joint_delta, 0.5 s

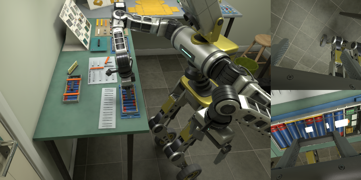R joints 99 33 -108 112 -79 75 -88, 363 -94 887, -13 4 -99, -30 -95 0, 69. L joints 110 89 -81 118 -75 116 -144, 300 400 1059, 0 0 -100, 6 -100 0, 110. Torso joints 375. Base. Camera 658 625 1623, -31 -66 -68, -92 40 2

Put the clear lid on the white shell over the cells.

R487498494497486491495490 B500500500
